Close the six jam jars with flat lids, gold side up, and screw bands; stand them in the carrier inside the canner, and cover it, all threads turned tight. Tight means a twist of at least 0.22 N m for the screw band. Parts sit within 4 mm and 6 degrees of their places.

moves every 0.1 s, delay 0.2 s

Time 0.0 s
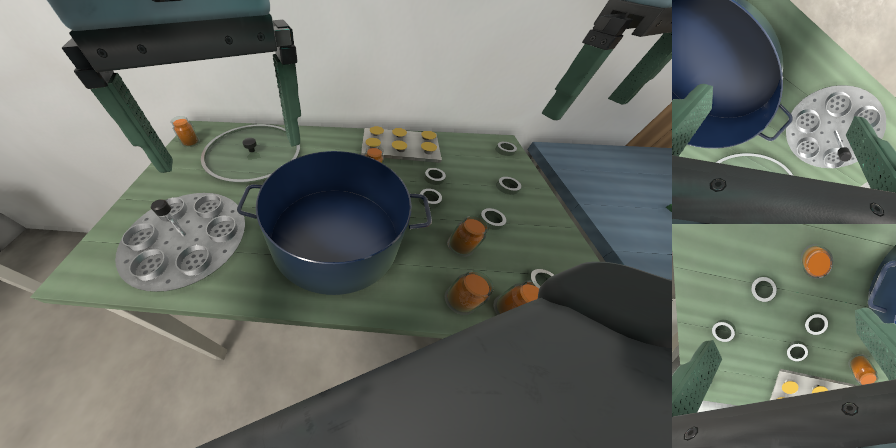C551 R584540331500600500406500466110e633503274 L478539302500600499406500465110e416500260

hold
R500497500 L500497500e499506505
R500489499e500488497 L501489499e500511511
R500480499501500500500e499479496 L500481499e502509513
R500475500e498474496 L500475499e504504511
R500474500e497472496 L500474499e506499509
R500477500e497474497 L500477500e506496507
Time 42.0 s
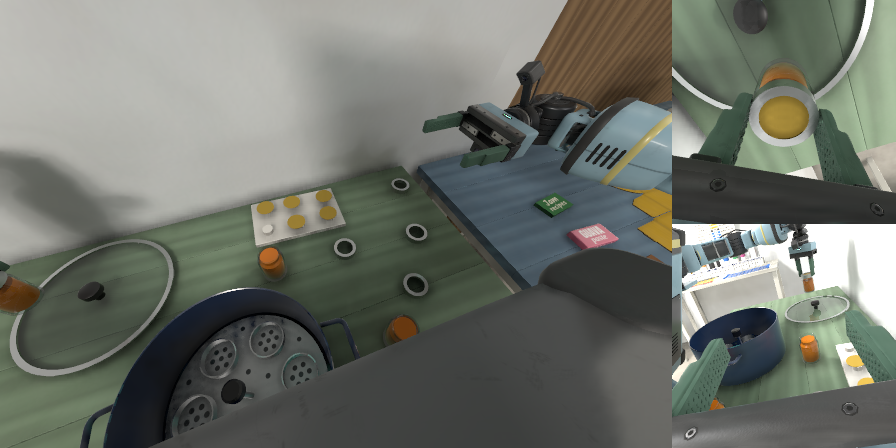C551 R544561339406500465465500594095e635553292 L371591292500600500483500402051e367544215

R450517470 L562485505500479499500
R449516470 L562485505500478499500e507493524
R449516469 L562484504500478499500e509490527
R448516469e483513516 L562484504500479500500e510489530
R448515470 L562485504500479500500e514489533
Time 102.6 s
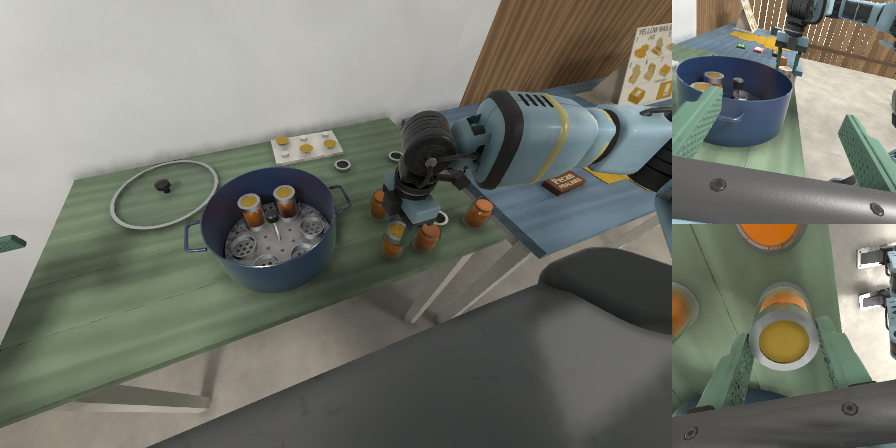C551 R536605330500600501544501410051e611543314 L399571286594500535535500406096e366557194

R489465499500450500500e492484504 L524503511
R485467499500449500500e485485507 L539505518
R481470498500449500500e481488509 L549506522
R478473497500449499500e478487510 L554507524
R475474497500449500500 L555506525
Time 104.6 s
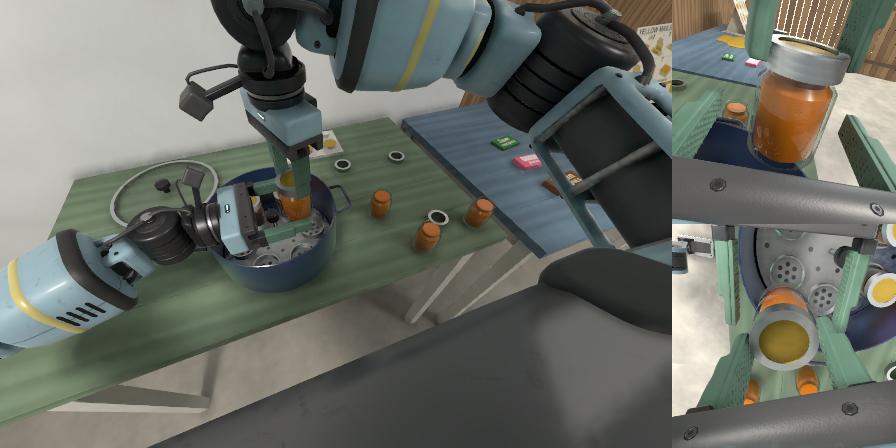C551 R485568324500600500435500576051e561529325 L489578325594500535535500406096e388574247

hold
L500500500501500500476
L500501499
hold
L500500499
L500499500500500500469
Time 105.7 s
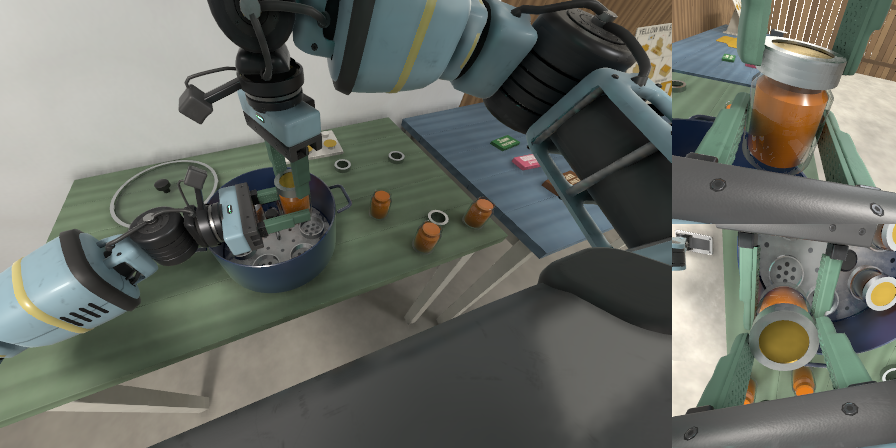C551 R486568324500600501435499576051e561529325 L490578324594500535535501406053e388575247

R500499499500539500500
R500499499500548500500
R500500499500549500500
R500500500499549501500 L500500501499500500500
R500500500499550501500
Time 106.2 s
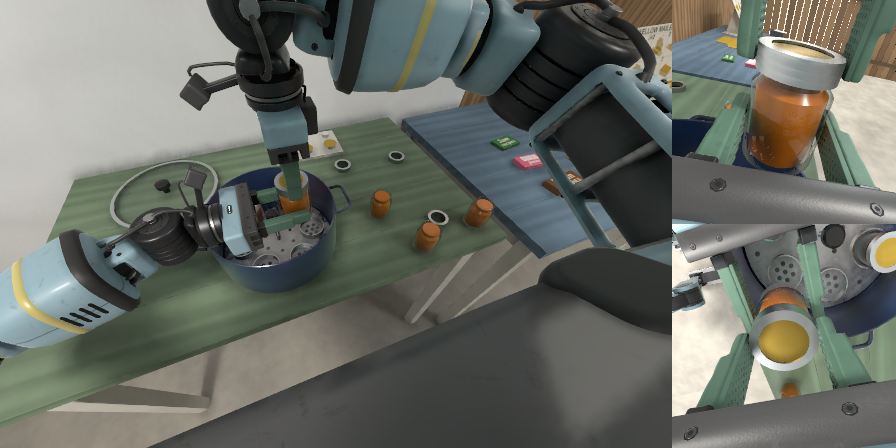C551 R486568324500600501487499599051e561527325 L490578324594500535535501406053e388575247

R500499499500550500500e500491498
R499500499500549500500
R499500499500549500500
R500500499500550500500
R500500499500550500500
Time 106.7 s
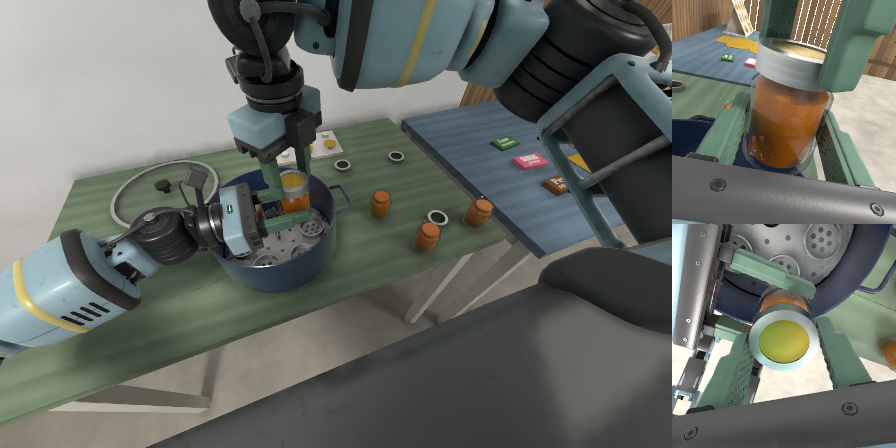C551 R485569325500600501571499570051e562525324 L490579325594500534534501406053e388575247

R500500499500549500500e502490497
R500500499500549501500
R500499499500550501500
R499498499500550500500
R499500499500549500500
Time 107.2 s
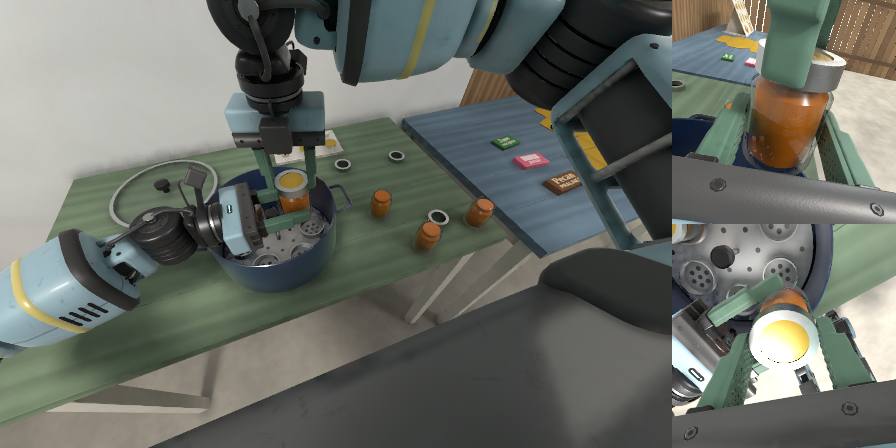C551 R486568324500600501599500485051e563519323 L490578324594500534534501406053e388574247

R500500500500550500500
R501500500500549501500
R501500500500532500500
R500499500500513500500
R500500500
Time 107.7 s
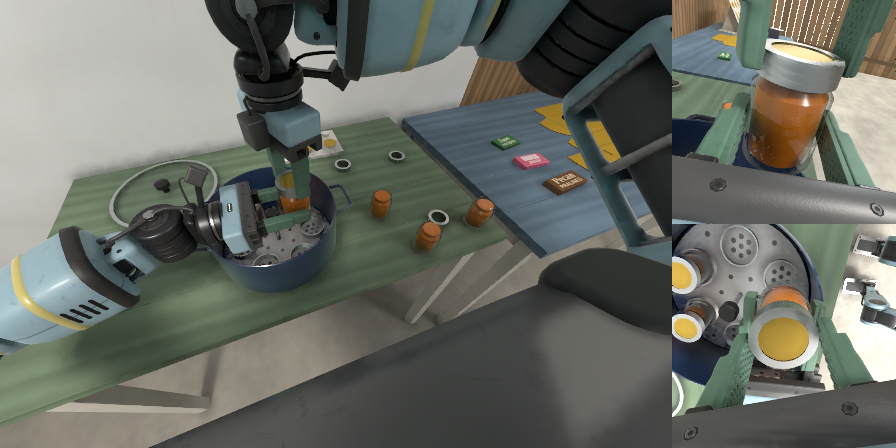C551 R486568324500600501554501416052e563516322 L490578324594500533533500406053e388574248

hold
L499500501500498500526
hold
hold
hold
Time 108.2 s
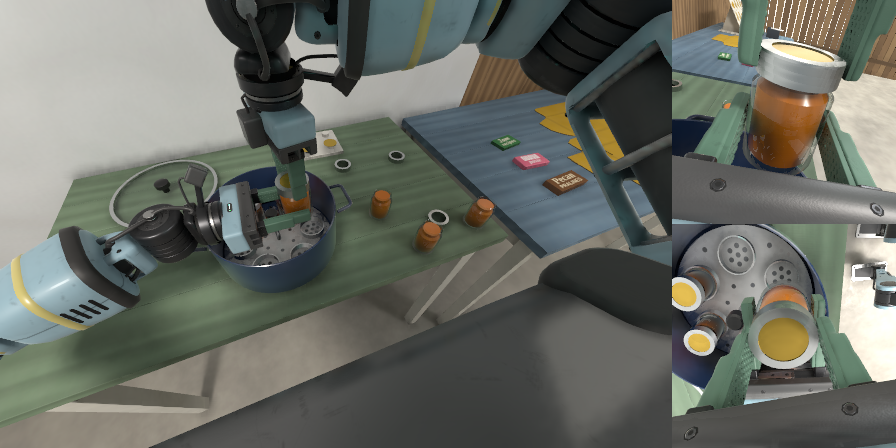C551 R486568324500600501549501413051e563516322 L490578325594500534534501406069e388574248

R500500500500497500500 L499500499500499500516
R499506500500487500500 L491499495
R498513501500475500500 L480497490
R498520502500464500500e499512504 L467495485
R498524501500457500500 L458494481
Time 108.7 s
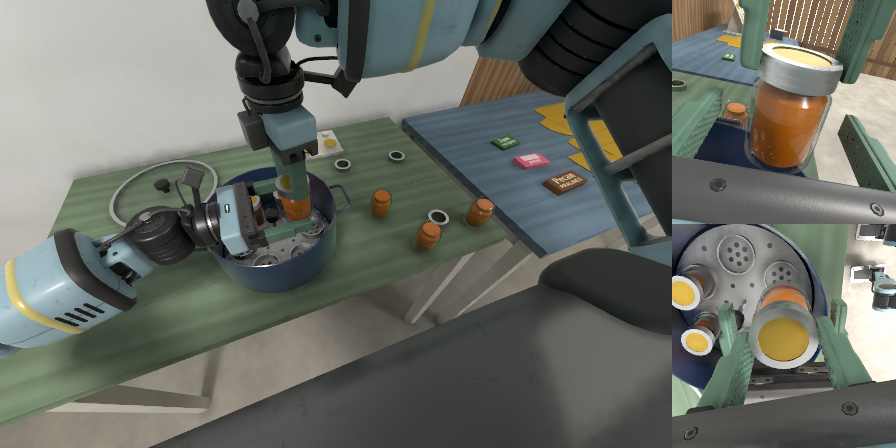C551 R485570324500600501560500420051e562519322 L487577323594500535535500406095e385574244

R498526501500454500500 L454493478
R498527501500453500500 L452493478e478489461
R499526501500452500500 L452492478e481487462
R500525500500453500500 L454492478e485489464
R500524500500455500500 L460494481e488490468
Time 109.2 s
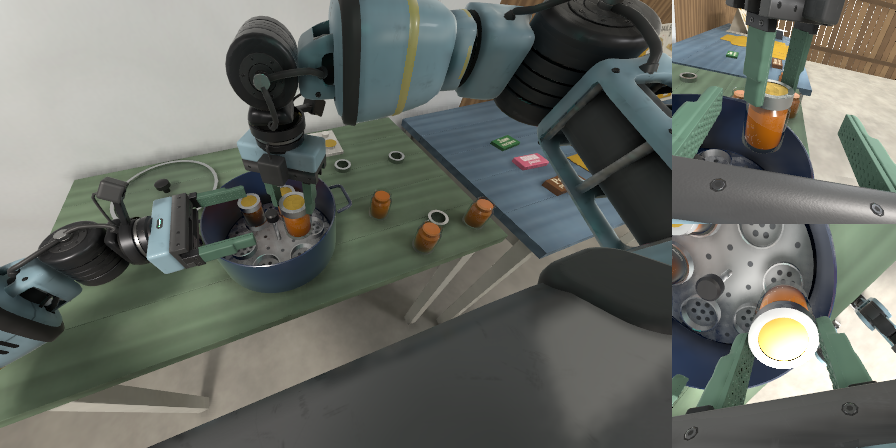C551 R484584325500600500599500489051e562529325 L463574312594500535535501406095e373569224

R500522500500459500500 L467495485e492490476
R500517500500468500500 L476496490
R500511500500478500500 L485498493
R500506500500489500500 L493500496
hold
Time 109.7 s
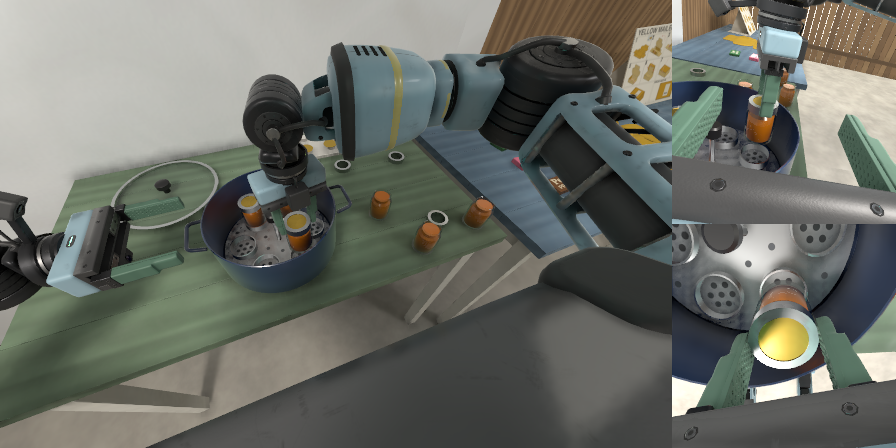C551 R484596325500600500582500558051e561536326 L445572304594500535535501406095e369565212

hold
hold
R500509500500500501500
R501519499
R501523499
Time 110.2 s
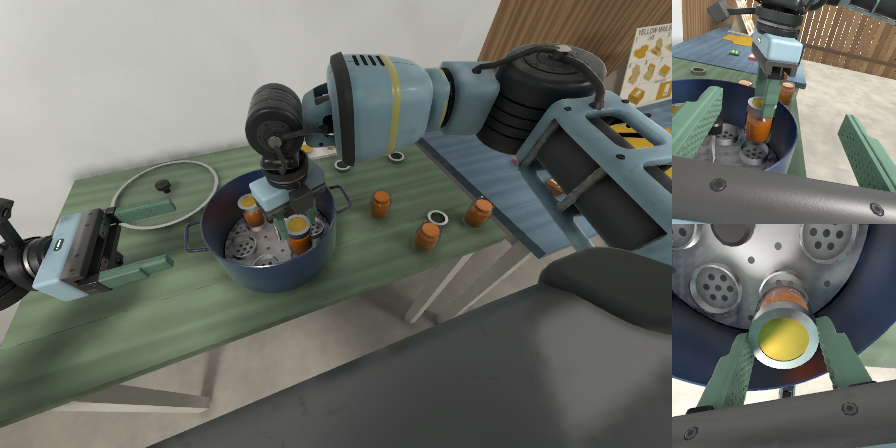C551 R484599325500600501578500563051e561537326 L444572303594500535535501406095e369565212

R500520500
R500515500
R500510500
R500504500
hold
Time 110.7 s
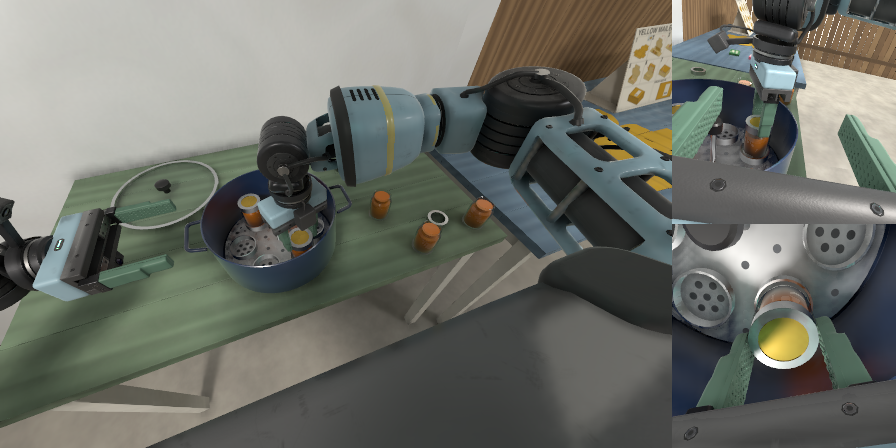C551 R484609325499600500578500563051e561543327 L444572303594500535535501406095e369565211

hold
hold
R500500500500500501510
hold
R500501500500500500500
hold
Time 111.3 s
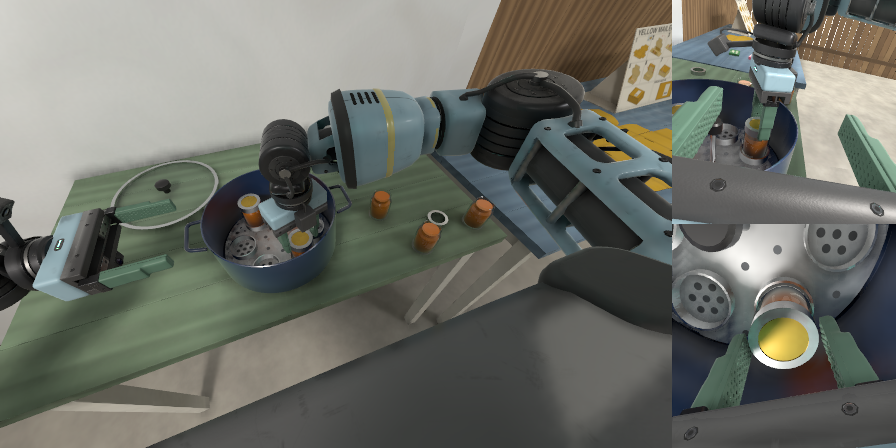C551 R484609325499600501578501563061e562543327 L444572303594500535535501406095e369565212

R500493500500501500500 L499500500
R501479500500503500500 L496500499
R505466509500507500500 L494499498
R511458523500511499500 L492500497
R518462538500514500500e516478498 L490500496
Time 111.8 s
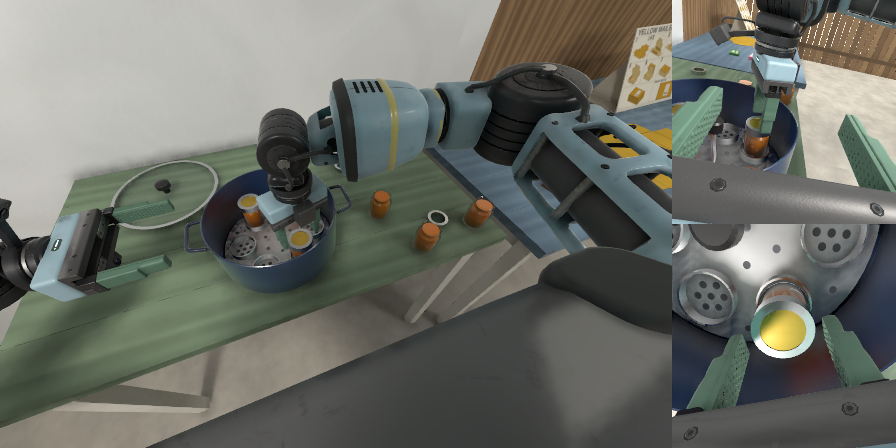C551 R485601327499600501581501558061e563539327 L443572303594500535535501406095e369565211

R523473549500515500500e518485498 L488500496
R526485556500515500500 L487500496
R527493558499515500500 L488501496
R527498559500515500500 L488500495
R527506558501515499500 L488500496
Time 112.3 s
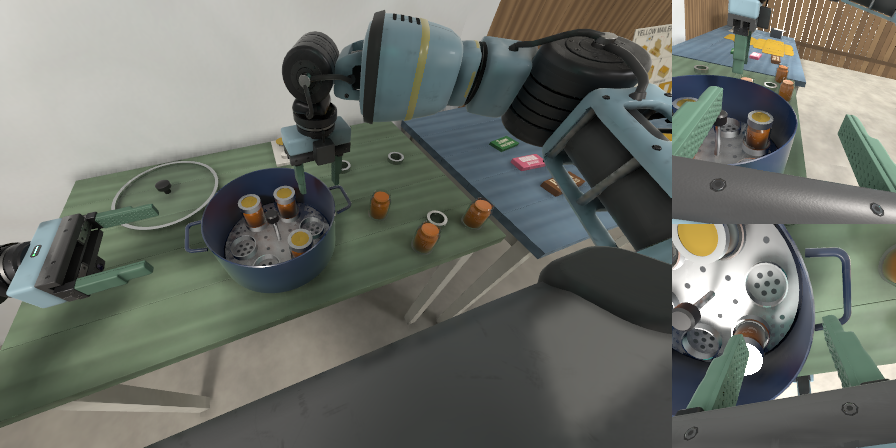C551 R497588353499600500594501534061e570534326 L437572301594500535535501406095e368564207

R525519554501515499500 L490500496
R522533548500515500500 L492500497
R517543537500514500500 L493500498
R510547524501512499500 L494500498
R504541512501510499500 L495500498
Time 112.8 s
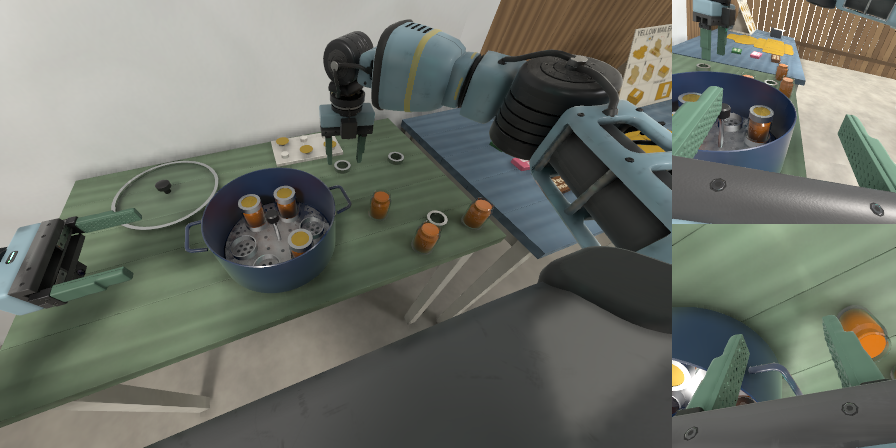C551 R510600380499600499600501507061e567542327 L432572299594500535535501406095e367563205

R501530504501507500500 L496500499
R500517501501504500500 L498500499
R500508500
hold
hold
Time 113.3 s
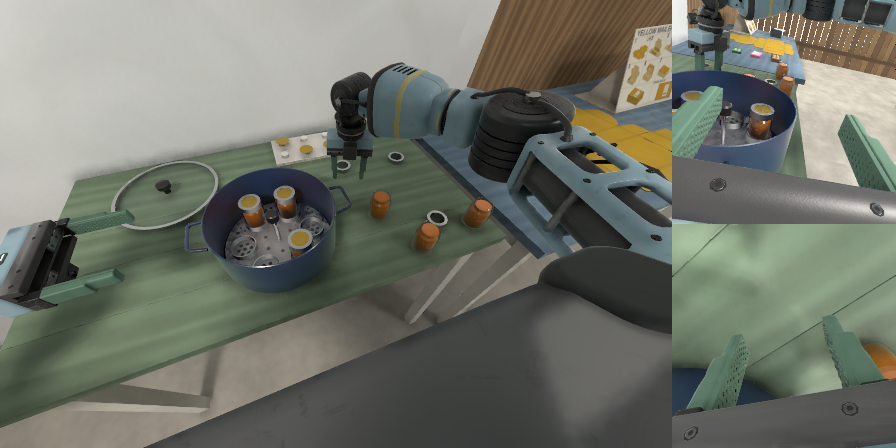C551 R511614383500600500600500495061e564549327 L430572298594500535535501406095e367562204

hold
B503501500
B512504500
B525508500
L498501503499500499500 B538511500
L497502504 B549514500
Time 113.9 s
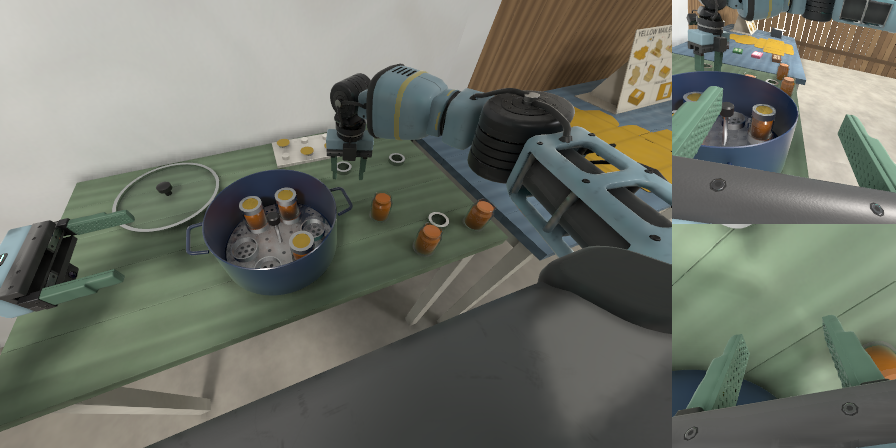C550 R511614383500600501600500496061e563549328 L430572299594500535535501406095e367563205

B556516500
B559518500
B558518500
B555517500
B549514500
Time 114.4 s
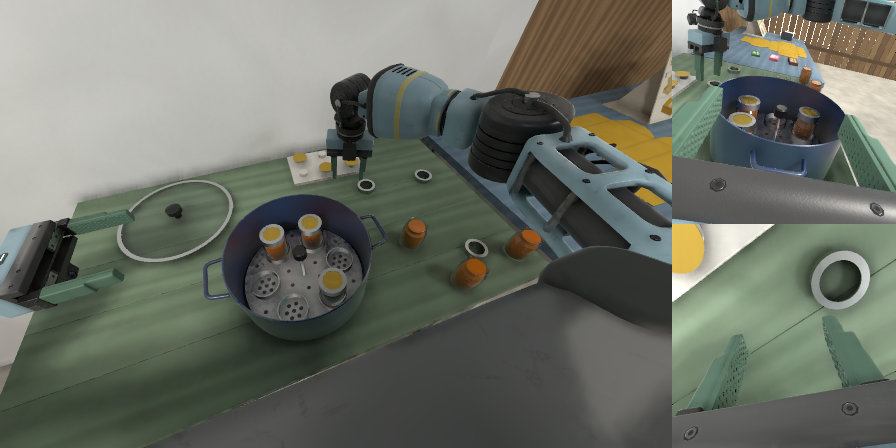C551 R511614383500600501600500496061e564549327 L430572299594500535535500406095e368562204

B540512500
B528508500
B514504500
hold
hold
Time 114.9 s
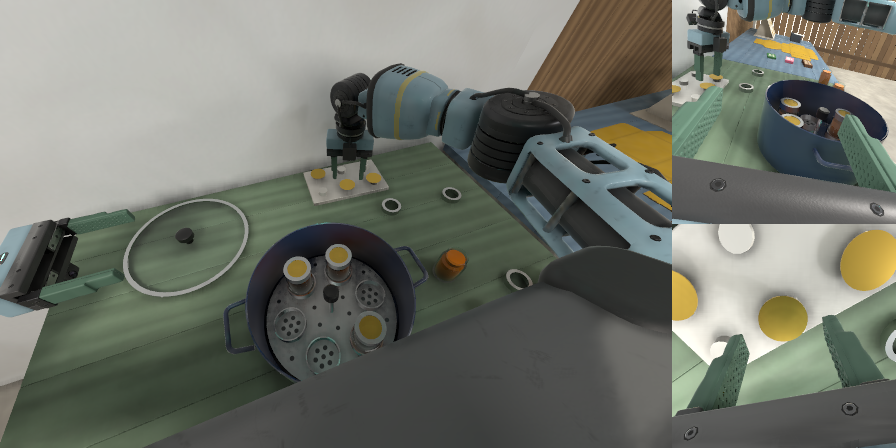C551 R512614383500600500600500496061e564549326 L430573298594500535535500406095e368562203

hold
hold
hold
hold
hold
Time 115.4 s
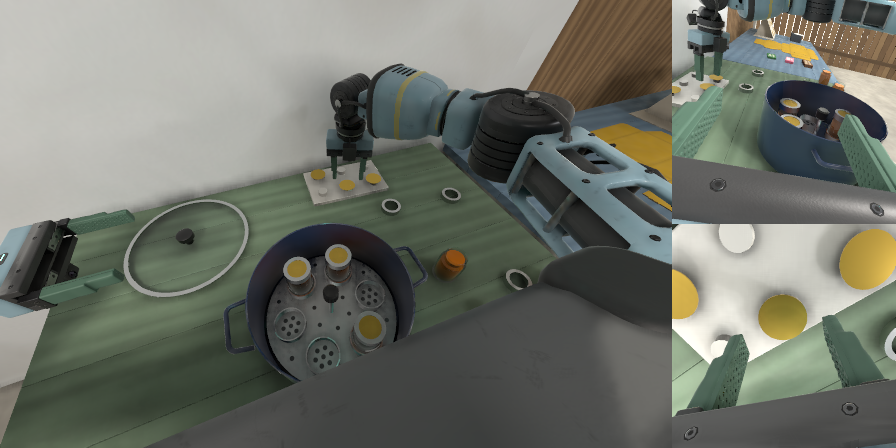C551 R512614383500600501600500496061e564549327 L430572299594500535535500406095e368562204

R500502499
R500506500
R500509500
R500509500
R500506499
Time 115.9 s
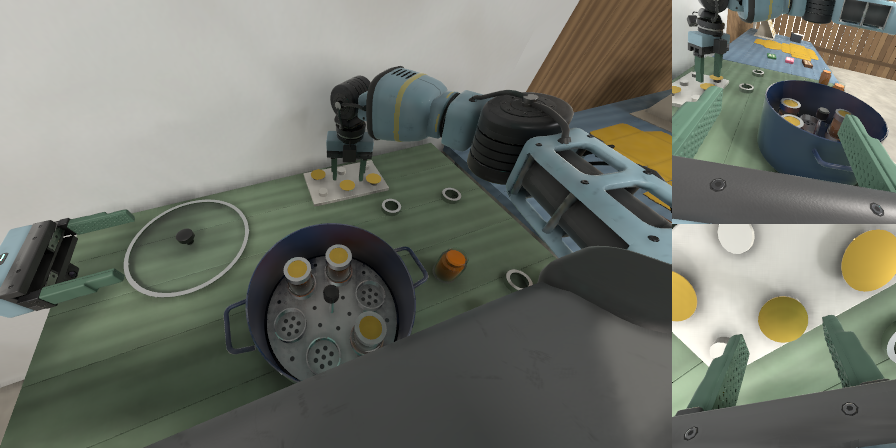C551 R511616383500600501600500496061e564550327 L430572299594500535535500406095e367563204

hold
R500500500500501500500
hold
hold
R500506501
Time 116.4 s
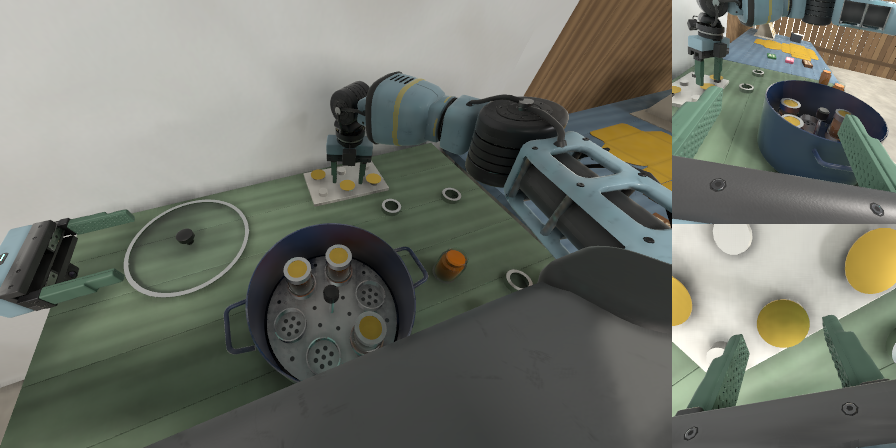C551 R511618383500600501600500495061e563551327 L430572299594500535535500406095e367563204

R500512502
R500513501
R500508500
R500504500
hold
